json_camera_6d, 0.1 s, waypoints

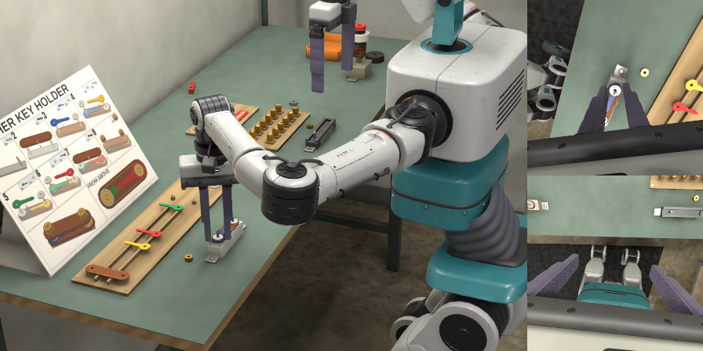R 146 -213 1857, 3 88 47, 50 -42 75, 128. L -90 112 1728, 2 88 47, -99 8 -9, 27. Base. Camera 963, -3 -88 -47
{"right": {"position": [0.146, -0.213, 1.857], "rotation": [-0.863, -0.220, 0.454, 0.504, -0.421, 0.754], "gripper": 0.128}, "left": {"position": [-0.090, 0.112, 1.728], "rotation": [0.118, 0.467, -0.876, -0.993, 0.076, -0.093], "gripper": 0.027}, "base": [0.000, 0.000, 0.000]}

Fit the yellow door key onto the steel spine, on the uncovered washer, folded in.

{"right": {"position": [0.146, -0.212, 1.857], "rotation": [-0.863, -0.220, 0.454, 0.504, -0.421, 0.754], "gripper": 0.128}, "left": {"position": [-0.090, 0.112, 1.728], "rotation": [0.107, 0.471, -0.876, -0.994, 0.071, -0.083], "gripper": 0.027}, "base": [-0.001, 0.000, 0.000]}
